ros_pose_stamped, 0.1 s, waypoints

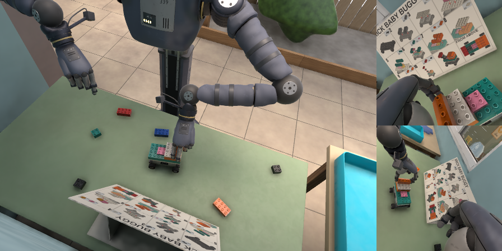R 395 -131 334, 1 0 -100, 57 82 0, 28, tips 15 17 124, 15 76 126, 7 44 74, -10 40 66, -21 39 60. L 404 180 118, 2 -2 -100, -99 -16 -2, 57, tips 15 -10 124, 24 -82 125, 6 -82 124, -11 -43 56, -22 -42 51. Base. Camera 831 290 883, -58 -11 -81, -29 96 8
right_pose: {position: {x: 0.3949, y: -0.1313, z: 0.3344}, orientation: {x: 0.300, y: 0.954, z: 0.002, w: 0.002}}
right_gripper: {position: 0.0280}
right_thumb: {thumb_x: 0.0149, thumb_y: 0.0170, thumb_z: 0.1245}
right_index: {index_x: 0.0153, index_y: 0.0763, index_z: 0.1256}
right_middle: {middle_x: 0.0065, middle_y: 0.0437, middle_z: 0.0738}
right_ring: {ring_x: -0.0098, ring_y: 0.0400, ring_z: 0.0660}
right_little: {little_x: -0.0215, little_y: 0.0392, little_z: 0.0595}
left_pose: {position: {x: 0.4035, y: 0.1800, z: 0.1177}, orientation: {x: 0.762, y: -0.647, z: 0.014, w: 0.002}}
left_gripper: {position: 0.0570}
left_thumb: {thumb_x: 0.0149, thumb_y: -0.0099, thumb_z: 0.1243}
left_index: {index_x: 0.0235, index_y: -0.0818, index_z: 0.1250}
left_middle: {middle_x: 0.0061, middle_y: -0.0820, middle_z: 0.1244}
left_ring: {ring_x: -0.0105, ring_y: -0.0430, ring_z: 0.0562}
left_little: {little_x: -0.0220, little_y: -0.0422, little_z: 0.0506}
base: {forward: 0.0000, left: 0.0000, turn_left: 0.000}

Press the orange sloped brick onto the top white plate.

right_pose: {position: {x: 0.3977, y: -0.1300, z: 0.3338}, orientation: {x: 0.298, y: 0.955, z: 0.001, w: 0.003}}
right_gripper: {position: 0.0285}
right_thumb: {thumb_x: 0.0150, thumb_y: 0.0163, thumb_z: 0.1245}
right_index: {index_x: 0.0153, index_y: 0.0768, index_z: 0.1256}
right_middle: {middle_x: 0.0065, middle_y: 0.0437, middle_z: 0.0739}
right_ring: {ring_x: -0.0099, ring_y: 0.0401, ring_z: 0.0657}
right_little: {little_x: -0.0213, little_y: 0.0391, little_z: 0.0594}
left_pose: {position: {x: 0.4018, y: 0.1833, z: 0.1039}, orientation: {x: 0.763, y: -0.647, z: 0.007, w: 0.004}}
left_gripper: {position: 0.0425}
left_thumb: {thumb_x: 0.0181, thumb_y: -0.0551, thumb_z: 0.1121}
left_index: {index_x: 0.0217, index_y: -0.0595, index_z: 0.1213}
left_middle: {middle_x: 0.0051, middle_y: -0.0620, middle_z: 0.1198}
left_ring: {ring_x: -0.0098, ring_y: -0.0423, ring_z: 0.0559}
left_little: {little_x: -0.0217, little_y: -0.0417, little_z: 0.0510}
base: {forward: -0.0002, left: 0.0000, turn_left: 0.000}
